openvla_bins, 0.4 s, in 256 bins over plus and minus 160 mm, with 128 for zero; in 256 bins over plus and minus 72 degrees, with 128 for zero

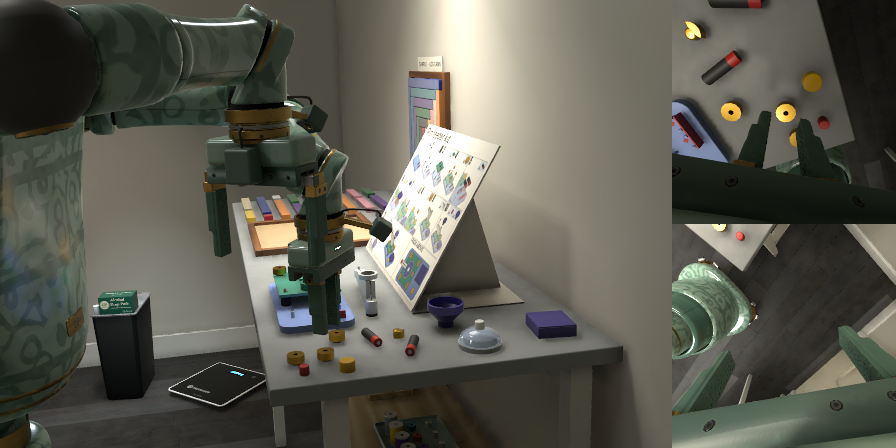R -74 27 788, 5 97 22, 89 6 -46, 110. L -13 135 1013, 6 97 23, -44 23 -87, 28. Base. Camera 414, -5 -97 -22

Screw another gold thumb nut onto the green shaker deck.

128 128 128 128 128 128 255 127 150 132 128 128 128 91 128 128 128
